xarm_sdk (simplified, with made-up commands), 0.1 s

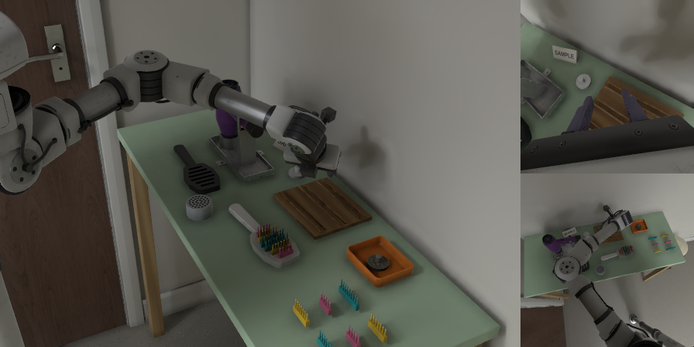R 836 -210 77, 58 30 -76, 44 -90 -2, 50. Base. Camera -103 -955 829, 60 59 -54, 70 -71 0
arm.set_servo_cartesian([836.3, -210.3, 77.1, -178.1, -40.8, 24.7])
arm.set_gripper_position(390)
base.move(0.0, 0.0, 0.0)

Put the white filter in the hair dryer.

arm.set_servo_cartesian([859.4, -154.3, 76.0, -177.9, -44.8, 36.0])
arm.set_gripper_position(421)
base.move(-0.2, 0.1, 0.0)
